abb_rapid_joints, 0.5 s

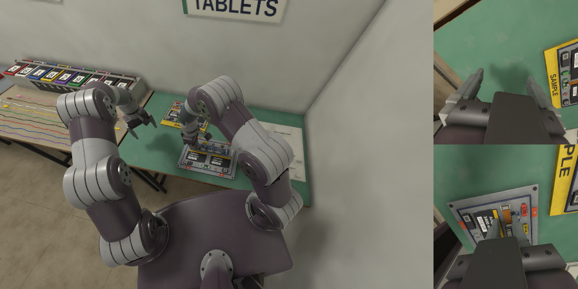R joints -29 33 25 87 -1 35 -35, 435 14 44, 1 0 -100, 90 -43 1, 28. L joints 6 39 19 71 0 50 23, 546 243 87, 1 0 -100, 50 -87 1, 94. Torso joints 678. Base. Camera 11 -13 719, 51 -11 -85, -21 -98 0
T_ROB_R: MoveAbsJ [-28.6,32.7,24.9,87.3,-0.5,34.8,-35.4], vmax, fine, tool0;
T_ROB_R: g_MoveTo 28.0;
T_ROB_L: MoveAbsJ [6.4,39.4,19.1,71.0,0.4,49.9,23.1], vmax, fine, tool0;
T_ROB_L: g_MoveTo 94.0;
Set_torso [677.7];
Set_base [0.0,0.0,0.0];

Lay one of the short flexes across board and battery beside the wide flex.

T_ROB_R: MoveAbsJ [-22.6,21.5,29.6,100.4,-0.6,28.3,-41.3], vmax, fine, tool0;
Set_base [-0.1,0.0,0.0];
